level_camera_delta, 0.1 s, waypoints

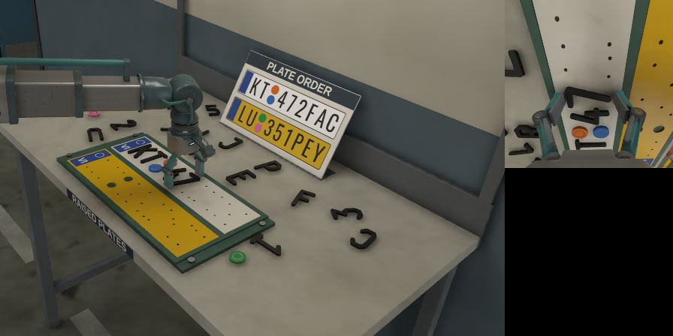R -117 695 1099, 0 100 0, -73 0 -68, 81. Camera 710, 4 51 86, 100 -7 0

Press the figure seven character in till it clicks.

R500490500500500500500
